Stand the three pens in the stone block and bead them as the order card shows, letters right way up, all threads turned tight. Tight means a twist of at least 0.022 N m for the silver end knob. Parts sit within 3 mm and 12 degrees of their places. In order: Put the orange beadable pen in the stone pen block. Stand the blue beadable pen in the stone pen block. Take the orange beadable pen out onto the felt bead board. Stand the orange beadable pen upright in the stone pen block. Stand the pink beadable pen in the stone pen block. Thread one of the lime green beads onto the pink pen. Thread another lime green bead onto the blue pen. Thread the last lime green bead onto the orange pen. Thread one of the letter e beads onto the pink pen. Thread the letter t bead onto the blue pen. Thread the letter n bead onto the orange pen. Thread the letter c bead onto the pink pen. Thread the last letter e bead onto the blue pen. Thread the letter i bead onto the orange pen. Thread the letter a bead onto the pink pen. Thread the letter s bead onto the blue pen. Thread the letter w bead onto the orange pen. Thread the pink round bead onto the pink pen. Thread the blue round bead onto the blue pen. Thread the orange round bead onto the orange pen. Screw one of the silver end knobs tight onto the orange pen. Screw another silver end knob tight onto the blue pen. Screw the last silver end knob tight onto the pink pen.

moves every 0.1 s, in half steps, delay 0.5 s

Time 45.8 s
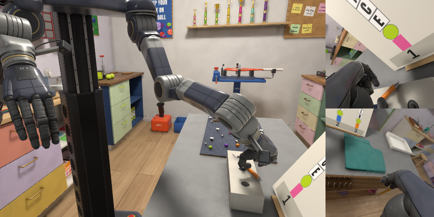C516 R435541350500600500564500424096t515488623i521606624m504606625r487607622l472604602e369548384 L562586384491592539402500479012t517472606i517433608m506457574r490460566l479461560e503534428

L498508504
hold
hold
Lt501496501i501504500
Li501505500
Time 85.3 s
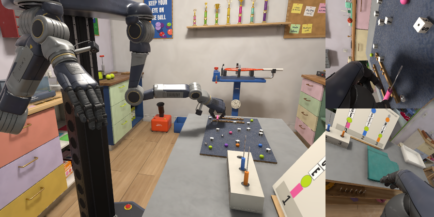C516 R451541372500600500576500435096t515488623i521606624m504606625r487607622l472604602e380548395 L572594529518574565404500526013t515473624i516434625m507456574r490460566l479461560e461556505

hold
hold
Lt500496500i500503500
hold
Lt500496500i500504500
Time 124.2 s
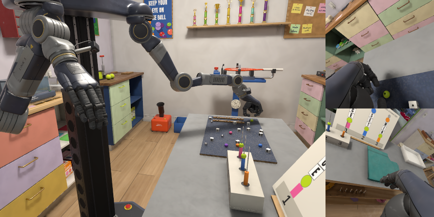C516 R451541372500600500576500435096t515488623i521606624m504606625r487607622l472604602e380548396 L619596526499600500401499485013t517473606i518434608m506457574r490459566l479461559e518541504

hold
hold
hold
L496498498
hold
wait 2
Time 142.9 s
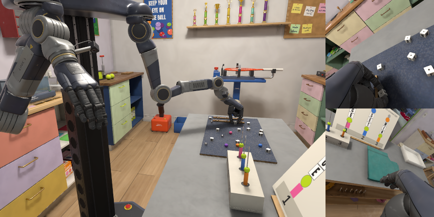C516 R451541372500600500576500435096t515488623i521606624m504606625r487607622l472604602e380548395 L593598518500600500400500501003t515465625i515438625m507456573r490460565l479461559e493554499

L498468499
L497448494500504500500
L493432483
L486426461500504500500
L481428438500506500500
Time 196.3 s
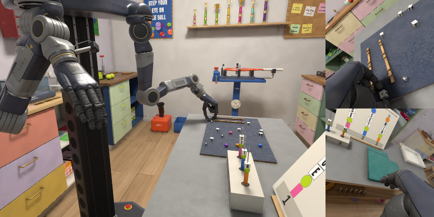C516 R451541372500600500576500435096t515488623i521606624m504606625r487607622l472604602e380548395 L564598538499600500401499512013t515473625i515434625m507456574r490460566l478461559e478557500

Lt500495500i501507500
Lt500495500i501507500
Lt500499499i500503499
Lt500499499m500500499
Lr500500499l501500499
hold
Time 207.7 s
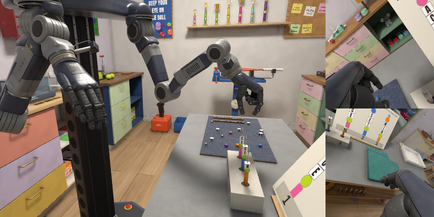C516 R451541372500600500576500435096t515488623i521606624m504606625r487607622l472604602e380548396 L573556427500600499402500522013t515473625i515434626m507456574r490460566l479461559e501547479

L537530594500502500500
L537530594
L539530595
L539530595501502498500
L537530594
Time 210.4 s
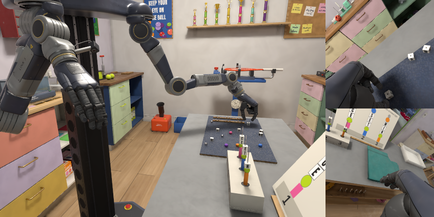C516 R451541372500600500576500435096t515488623i521606624m504606625r487607622l472604602e380548396 L610593514500600500404500528013t515473625i515434626m507456574r490460566l479461559e511546504

L502512496500494500500
L502516496
L499518497
L498514499
L497510501
L499504502
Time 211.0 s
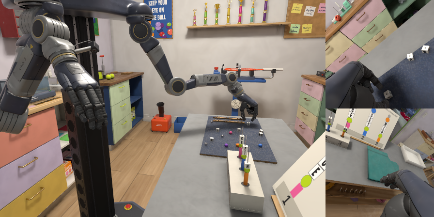C516 R451541372500600500576500435096t515488623i521606624m504606625r487607622l472604602e380548396 L610593514500600500404500527013t515473625i515434626m507456574r490460566l479461559e511546504

hold
hold
Lt501494500i501506500
Lt501493500
L497498501t500494500i501507500
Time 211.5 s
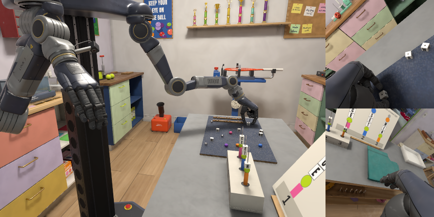C516 R451541372500600500576500435096t515488623i521606624m504606625r487607622l472604602e380548396 L610598513500600500403500525013t515473625i515434626m507456574r490460566l479461559e511546504

Lt500495500i501506500
Lt500499499i500503499
Lt500499499m500501499
Lr500500499l500500499
hold
Li500501500m500500499
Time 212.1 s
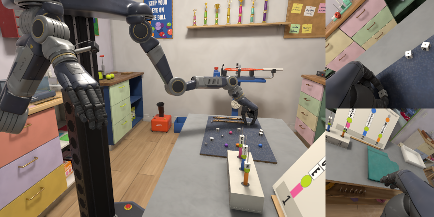C516 R451541372500600500576500435096t515488623i521606624m504606625r487607622l472604602e380548396 L610598513500600500403500525004t515467625i516439626m507456574r490460566l479461559e511546504

hold
hold
L497484501
L498466499
L495446493
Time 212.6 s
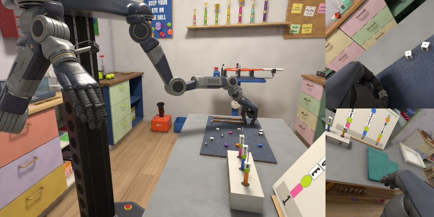C516 R451541372500600500576500435096t515488623i521606624m504606625r487607622l472604602e380548396 L610598513500600500403500525004t515467624i516441625m507457573r490460565l479461559e511546504

L491432482
L481428459
L469432434
L463444420
L460454412
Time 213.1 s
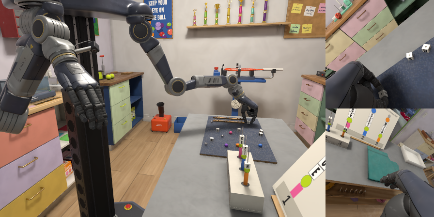C516 R451541372500600500576500435096t515488623i521606624m504606625r487607622l472604602e380548396 L610595513500600500403500525004t515467624i516440626m507456573r490460565l479461558e511546504

L461462407
L459466406
L459466406
L458468408
L458468408t501498500
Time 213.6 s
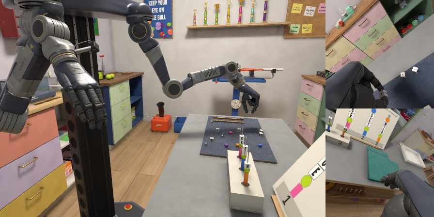C516 R451541372500600500576500435096t515488623i521606624m504606625r487607622l472604602e380548396 L604577500500600500403500525004t515467624i516440626m507456573r490460565l479461558e507548499

L459470406
L461470407500498500500
L461468407
L458468408
L458470408t500498499
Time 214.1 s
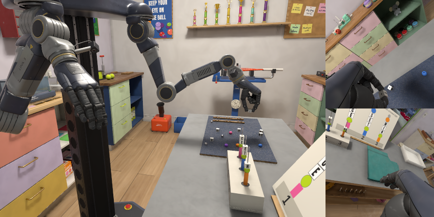C516 R451541372500600500576500435096t515488623i521606624m504606625r487607622l472604602e380548396 L594568474500600500403500525004t515467624i516440626m507456573r490460565l479461558e501551493

L459472406499500502500
L459472406
L459474406
L459478406
L457480405
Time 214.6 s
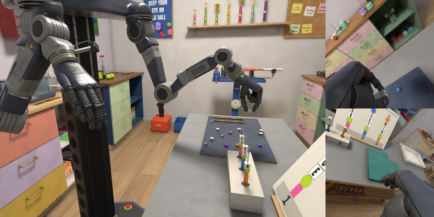C516 R451541372500600500576500435096t515488623i521606624m504606625r487607622l472604602e380548396 L583559448501600500403500524004t516467625i516440626m507456573r490460565l479461558e500550486

L457480405e512474455
L459484406
L459490406
L458494404
L459496406
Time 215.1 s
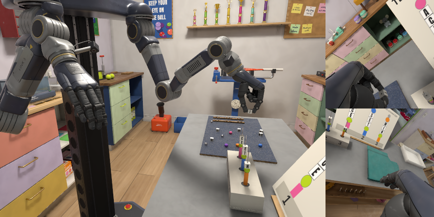C516 R451541372500600500576500435096t515488623i521606624m504606625r487607622l472604602e380548396 L572552421500600500403500524003t516467624i516440626m507456573r490460565l479461558e503545475

L461498414
L465500425
L473510443
L480520460
L489522478
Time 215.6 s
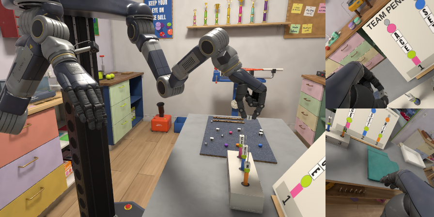C516 R451541372500600500576500435096t515488623i521606624m504606625r487607622l472604602e380548395 L560549394500600500403500524003t516467624i516440626m507456573r490460565l479461558e504537461

L496516491
L498510499
L499506502
hold
hold
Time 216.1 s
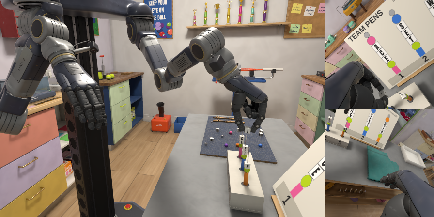C516 R451542372500600500576500435096t515488623i521606624m504606625r487607622l472604602e380548395 L552552375500600501403500524003t516467624i516440626m507456573r490460565l479461558e501528451

hold
hold
hold
L502498505
L501498507
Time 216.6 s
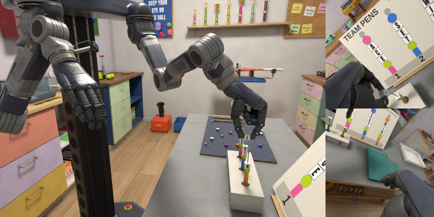C516 R451541372500600500576500435096t515488623i521606624m504606625r487607622l472604602e380548395 L551555373500600500403500524003t516467624i516440626m507456573r490460565l479461558e501528451

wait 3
L503502499
L504506497
L503508495
L504510493
L503510495
L502510496
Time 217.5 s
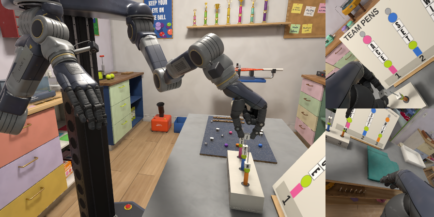C516 R451541372500600500576500435096t515488623i521606624m504606625r487607622l472604602e380548395 L552555374500600500403500524003t516467624i516440626m507456573r490460565l479461558e501529451

L503510499
L502508501
L500506504
L498504504
hold
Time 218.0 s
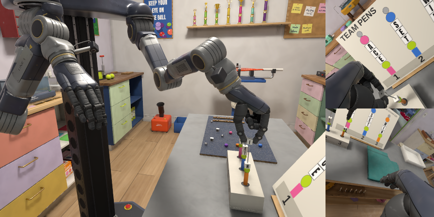C516 R451541372500600500576500435096t515488623i521606624m504606625r487607622l472604602e380548395 L553557372500600500403500524003t516467624i516440626m507456573r490460565l479461558e501528450

hold
L500500504
hold
hold
hold
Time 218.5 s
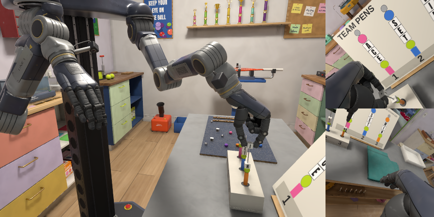C516 R451541372500600500576500435096t515488623i521606624m504606625r487607622l472604602e380548395 L553560371500600500403500524003t516467624i516440626m507456573r490460565l479461558e501528450

L499508502
L499518502
L499526502
L500530504
L500530504
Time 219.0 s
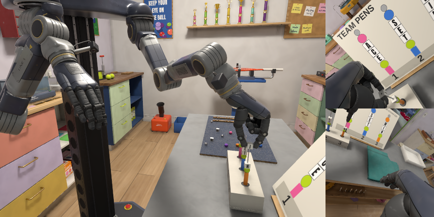C516 R451541372500600500576500435096t515488623i521606624m504606625r487607622l472604602e380548395 L553560371500600500403500524003t516467624i516440626m507456573r490460565l479461558e501528450

L501526503
L499518502
L498510504
L498504504
L501502503
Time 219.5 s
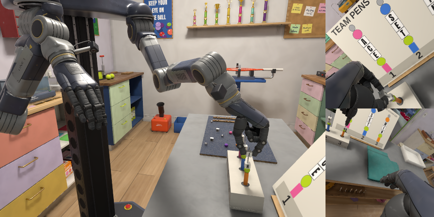C516 R451541372500600500576500435096t515488623i521606624m504606625r487607622l472604602e380548395 L553567371500600500403500524003t516467624i516440626m507456573r490460565l479461558e500529451

L501500503
hold
hold
Lt499499500
Lt500499500i500501500
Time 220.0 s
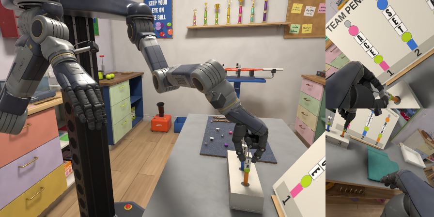C516 R451541372500600500576500435096t515488623i521606624m504606625r487607622l472604602e380548395 L553570371500600500403500524003t516467624i516440626m507456573r490460565l479461558e500530452

Lt500501500i500499500
Lt501502500i500498500
Lt500504500i499496500
Lt500505500i499494500
Lt500503500m500500501r500500501l500500501
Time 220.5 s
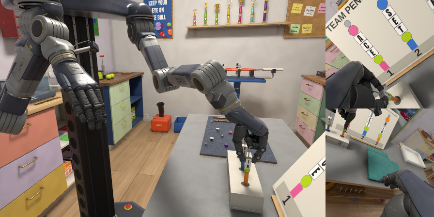C516 R451541372500600500576500435096t515488623i521606624m504606625r487607622l472604602e380548395 L553571371500600500403500524004t515467624i516440626m507456573r490460565l479461558e500530452

hold
hold
hold
hold
hold
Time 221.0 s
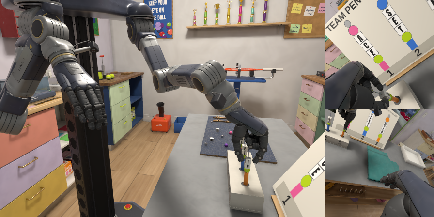C516 R451541372500600500576500435096t515488623i521606624m504606625r487607622l472604602e380548395 L553571371500600500403500524011t515472624i515435626m507456573r490460565l479461558e500530452

Lm499500501
hold
L498496504
L498482504
L500466504
L503444508
L509430518
L523434546500504500500
L540452575500508500500
L548478593500510500500
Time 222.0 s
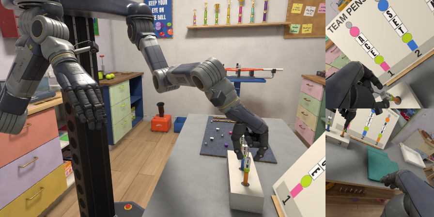C516 R451541372500600500576500435096t515488623i521606624m504606625r487607622l472604602e380548395 L553568371500600500403500524012t515472624i515434626m506456575r490460566l478461559e500530452

L552496599500510500500
L554508600502510501500
L552514599502512501500
L550518598500512500500
L551520597500510500500
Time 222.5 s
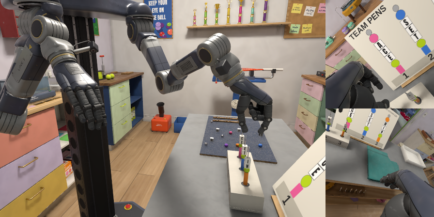C516 R451542372500600500576500435096t515488623i521606624m504606625r487607622l472604602e380548395 L559553383500600500404501528012t515472624i515434626m506456575r490460566l478461559e503532455

L551522597500510500500
L549524596500512500500
L549528596500512500500
L549530596500512500500
L547530595500512500500
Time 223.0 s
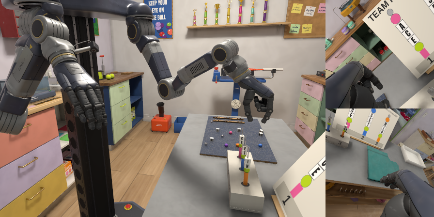C516 R451541372500600500576500435096t515488623i521606624m504606625r487607622l472604602e380548395 L574557410500600500407500538012t515472624i515434626m506456575r490460566l478461559e505542471

L548530593500510500500
L548532593500510500500
L550532594500512500500
L549532596501512498500
L547532595501510498500
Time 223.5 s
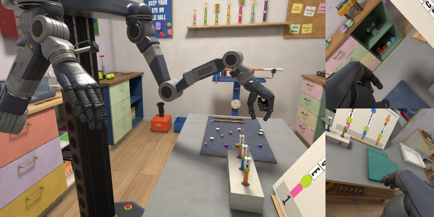C516 R451541372500600500576500435096t515488623i521606624m504606625r487607622l472604602e380548395 L588564436500600500412500548012t515472624i515434626m506456575r490460566l478461559e505547484

L547534592500510500500
L548536590500512500500
L541542580501512498500
L535546568499510497500
L523548551498506499500
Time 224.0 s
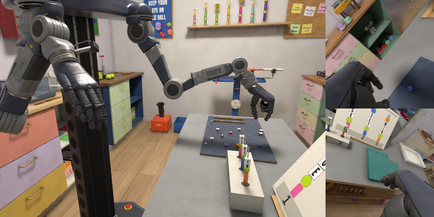C516 R451541372500600500576500435096t515488623i521606624m504606625r487607622l472604602e380548395 L601574462500600500418499557012t515472624i515434626m506456575r490460566l478461559e509546492

L514544534500506500500
L508532520
L504520509501502498500
L500512504
hold
